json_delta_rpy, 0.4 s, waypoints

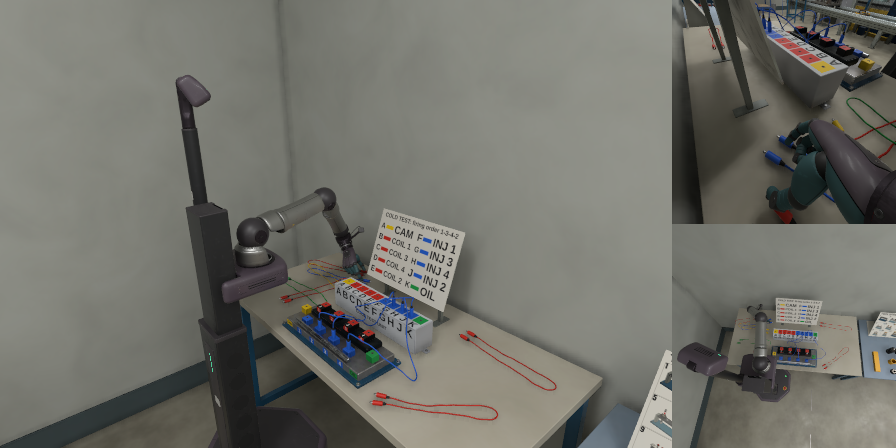R 622 56 39, 42 -31 -85, -75 -64 -14, 45, tips 14 5 122, 15 89 123, 6 43 74, -10 40 66, -22 39 59. Base. Camera -535 -1305 903, 56 76 -32, 79 -61 -4

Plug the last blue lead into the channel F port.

{"arm": {"position": {"x": 13.5, "y": -10.7, "z": -14.1}, "rotation": {"roll": 4.2, "pitch": -4.7, "yaw": -0.2}, "thumb": {"thumb_x": 0.7, "thumb_y": -0.2, "thumb_z": -0.2}, "middle": {"middle_x": 1.0, "middle_y": -0.5, "middle_z": -0.9}, "ring": {"ring_x": 0.0, "ring_y": 0.0, "ring_z": 0.1}, "little": {"little_x": 0.3, "little_y": 0.0, "little_z": -0.5}}, "base": {"forward": 0.0, "left": -0.1, "turn_left": 0.0}}
